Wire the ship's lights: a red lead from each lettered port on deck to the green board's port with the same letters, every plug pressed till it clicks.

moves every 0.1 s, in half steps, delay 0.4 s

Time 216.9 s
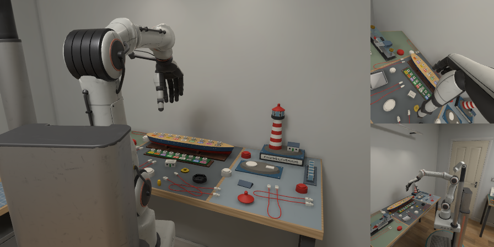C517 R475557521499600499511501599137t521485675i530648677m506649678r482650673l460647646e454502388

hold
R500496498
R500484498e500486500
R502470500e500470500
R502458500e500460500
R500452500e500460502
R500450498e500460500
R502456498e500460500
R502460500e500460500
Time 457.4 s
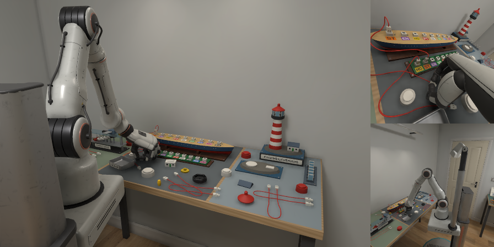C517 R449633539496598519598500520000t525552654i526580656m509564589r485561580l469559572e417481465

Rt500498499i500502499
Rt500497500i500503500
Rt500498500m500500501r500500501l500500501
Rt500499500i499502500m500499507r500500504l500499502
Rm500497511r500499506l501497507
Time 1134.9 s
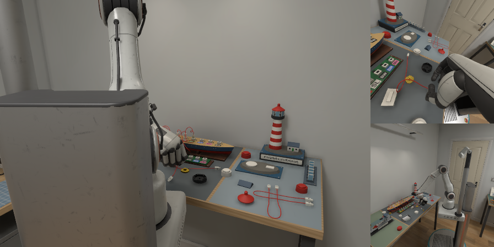C517 R485614492511597521584502446003t525549654i526584656m509561604r486557593l470556584e460474425

R561512535504554476500
R561516535506554477500
R563520535506554477500
R563526533508554477500
R561532533510554479500
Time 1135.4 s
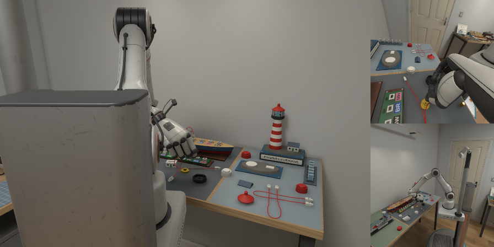C517 R503612501540591510545490411005t525548655i526586656m509562605r486557594l470556585e463485446

R554538530509546483500
R546540525507534485500
R533538515505520492500
R519532509504508496500
R508520503
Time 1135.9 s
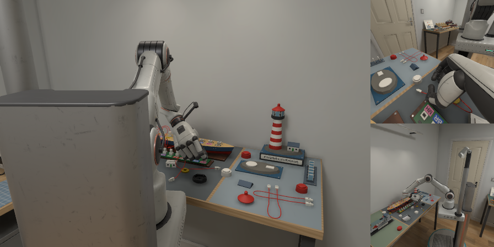C517 R520618510557581489493491401005t525548655i526586656m509562605r486557594l470556585e473507467

hold
hold
hold
R500498498500500502500
R502500498
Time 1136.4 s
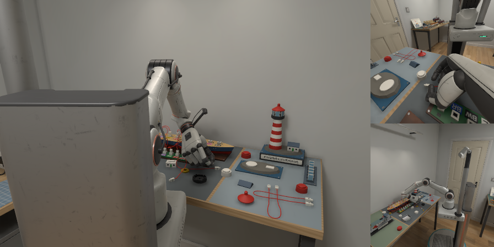C517 R527627513560578482478494403005t525548655i526586656m509562605r486557594l470556585e479522474

R510512495500498500500
R517524493500494500500
R519526490498492500500
R515520493
R510514495500498500500
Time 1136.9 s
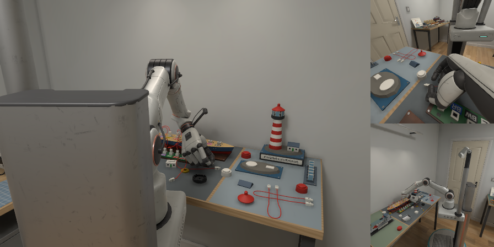C517 R527627513559579483479494402005t525548655i526586656m509562605r486557594l470556585e479521474

R506510498
hold
hold
R504500498502500500500t499499500
R506498498502500502500l501500500
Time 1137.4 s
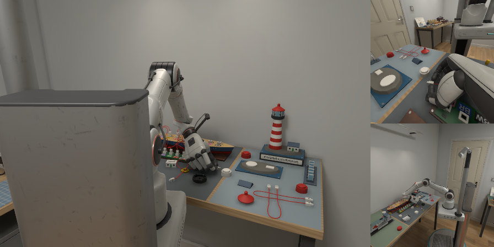C517 R531633512560579484483493402005t525548655i526586656m509562605r486557594l470556585e481524475

R506498498504500502500
R504500498504500504500
hold
R500502498
R500504498
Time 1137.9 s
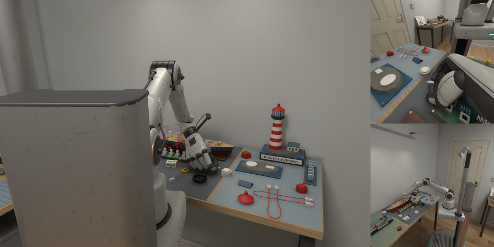C517 R532633512558580485483494402005t524548654i526586656m509562605r486557594l470556585e481523474

hold
hold
R502502496
hold
R502502496t499499501l500499500
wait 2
R502502496t499504501i500495500
Rt500504501l500501500
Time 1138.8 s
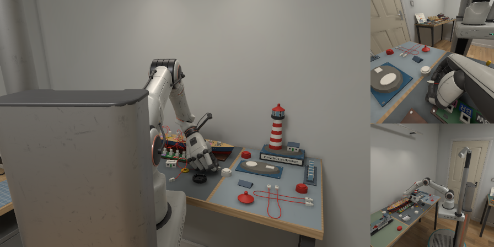C517 R532633512557581487484496401005t525548654i526586656m509562605r486557594l470555585e482522473

R502502496500500500500i500495500
Rt499503500i500495500
Rt499503500i501495500
Rt499500499i500499499
Rt500503499i501496498m500500499r500500498l500500498
Rt500505498i501494497m500500495r500500496l501500496
Rt500506498i501493497r500500496l501501496
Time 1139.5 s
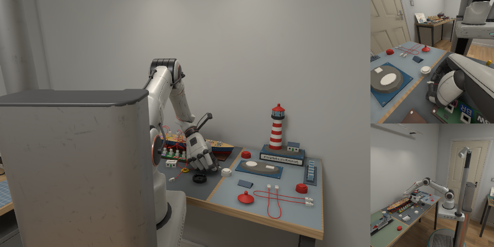C517 R532633512557581487484496401000t525552655i526580657m509562605r486557594l470556585e482521473

Rm500500495r500500496l501501496
Rm500500496r500500496l501501496
Rm500500496r500500496
Rm500500496r500501496l500501497
Rm500500496r499501496l500501497
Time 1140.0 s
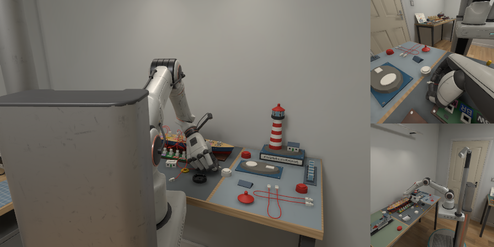C517 R532633512557581487484496401000t525552654i526578656m509562600r486557590l470556581e482521473

R500496496m500500496r499501496l500501497
R500490496m500500496r499501497l500501497
R500478498t500505498i501496498m500501497r500501497
R500466498t500503499i501497499m500502498r500502499
R500470498m500501502r500502501l501500501
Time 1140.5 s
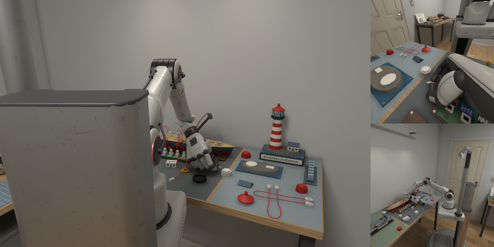C517 R532633512557581487484496401000t525553654i526578656m509562593r486558583l470558575e482521473

Rm500500503r500501502l501499502
Rm500499503r500500502l501499502
Ri500497498m500499502r500500502l500499502
R500498498m500500502
R498486500
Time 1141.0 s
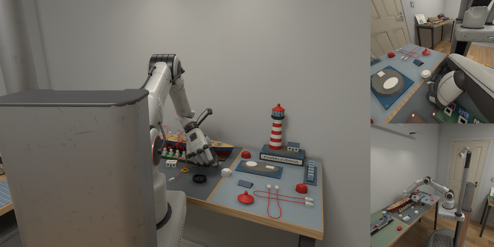C517 R532627512557581487484496401000t525552655i527578657m509563591r486560581l469559574e482517472

R492468507504498498500
R481456519506490498500
R466452533506480498500
R452460550506472496500
R439474565506466496500
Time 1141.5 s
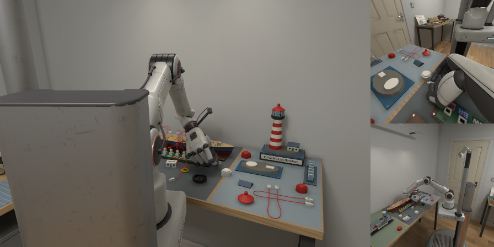C517 R532625512557581488484496401000t525552655i526579657m509563594r486560584l469558576e482517471

R443500565504468496500
R454520554500472496500
R469534537498482496500
R483536519500490498500t500504498i501496498m500500499r500500499
R496526506500496500500i501495498m500500498r499500498l501501498
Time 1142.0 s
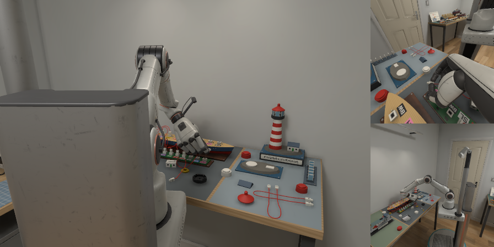C517 R520616527560579506508502400000t525552655i526579657m509563594r486560584l469558576e472510469

Rt500505498m500501497r499501497
Rt500504499i501496498m500501497l500501498
R500498498t500503499i500497499m500500499r500500499
Rm500499502r500500501l501499501
R502502498498500506500m500499503r500499502l501499502
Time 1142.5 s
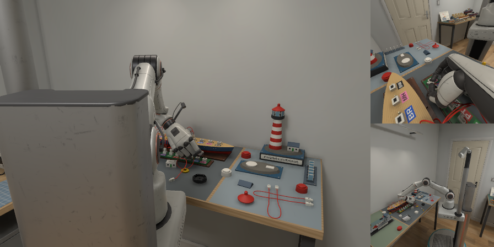C517 R514624534561578512519500402000t525553654i526578657m509563593r486560583l469558575e466518473

R502506498497500514500
R502508498497498518500
R502508498497498518500
R502508498497500514500
R502508498
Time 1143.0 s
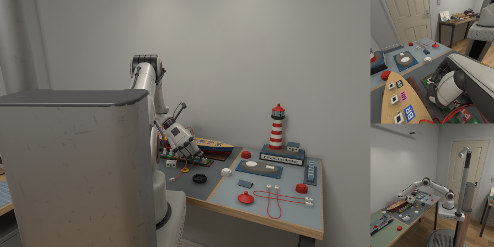C517 R514624534559580511519500402000t525552655i526579657m509563593r486559583l469558575e466518473

R502508498
R502506498
R500508498i501497498m500500501r500500501l501500501
R502510498i501496498
R502510498501500492500t500504499m500500499r500501499l501500499
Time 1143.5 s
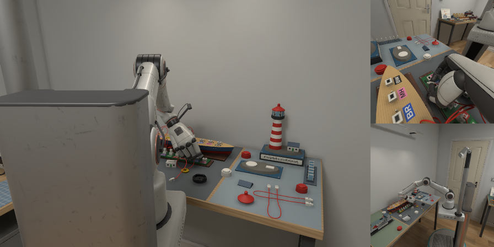C517 R514627534549587510520500402000t525553655i526579657m509563594r486559583l469558576e469517473

R500504498505500482500t500503499r500501498
R498502498506500475500t500504499m500501498r500501498l500501498
R500504498506500473500t500505498i500495498m500501498r500501498l500501498
R500502498504500480500i501495498m500501497r500501498
R500502498t500506498i501494498r499501498
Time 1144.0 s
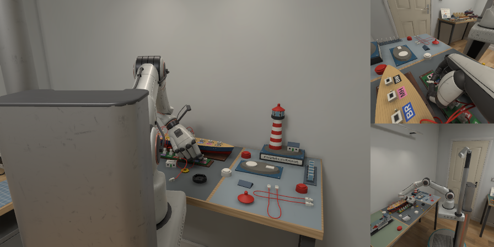C517 R514629534553584511520500402000t524553654i526578656m509563594r486560583l469558576e469519473

Rt501506498i501494497l500501499
Rm500500499
Ri501494497r500500499
Rt502513494i503487493m500499502r500499501l501499501
Rt503522488i504480487
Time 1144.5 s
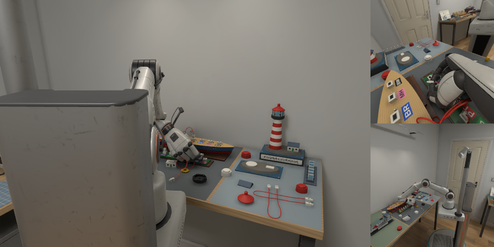C517 R514629535565575513520500402000t524553654i526578657m509564590r486561581l469559573e465522475

Rt504525486i505476485m500500501
R502500498m500501499r500501499l501500499
Rm500501498
Rr500501498
R502498498
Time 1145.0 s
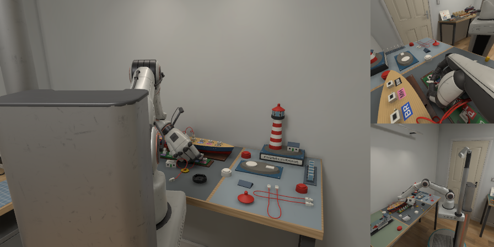C517 R514629535565575513520500402000t525554654i527577656m510563591r485560581l469559574e465522475

R502496498
R502488498l500501500
R500476498t503521489i504481488m500500498r500501499l500501499
R498466498502502502500t502517492i503484491m500501497r500501497l500501498
R496460498502504506500t502513494i503488494r499502497
R494458500501512518500t502514494i501487493r499501499
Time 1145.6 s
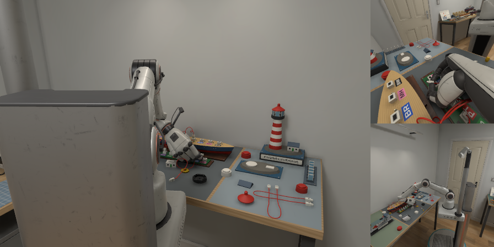C517 R515628534565575513520500402000t524554654i526577656m510564589r486561580l469559572e465522475

R492458503500522530500t502512494i499488493m500500501r500500501l501500501
R492464505501528542500t502515493i501486492m500499502
R490468505502530554500t503518491i503483490l501499501
R490474505503528560500t503520489i503481488
R492482505505526562500t503523487i502479486
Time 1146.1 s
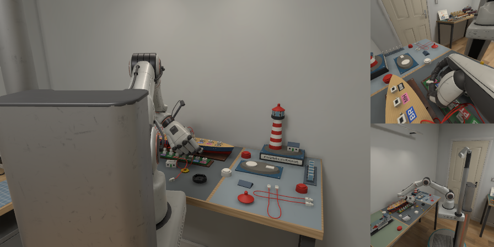C517 R513620535561579512516503401000t524554654i528577656m510565587r485562577l468560570e466516472

R494488502505524564500t504525486i502477485
R494492500507520564500i503476484
R496498500509520563500
R494502500511520565500
R494508500511520565500
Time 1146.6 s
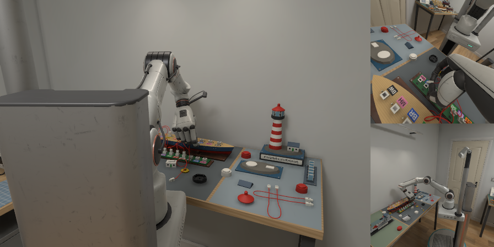C517 R508613536518598503486505401000t524554654i528577656m510564588r486562579l469559571e480516471

R494514498511520563500
R494520498511518559500
R494524498510516549500
R494530498507512536500
R494532498504508520500
